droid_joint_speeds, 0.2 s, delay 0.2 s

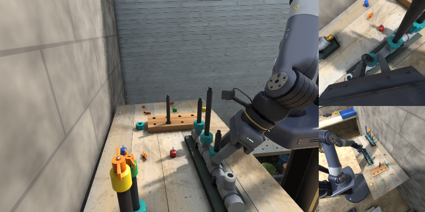R joints -49 40 97 -50 44 -70, 448 265 94, 51 -23 -83, -41 -91 0, 37. Torso joints 514. Base. Camera 628 636 401, -7 -92 -39, -99 10 -4

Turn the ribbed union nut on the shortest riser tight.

[0.09, 0.36, -0.73, 0.61, 0.96, 0.71, 0.74, 0.000, 0.000, 0.000, 0.00]
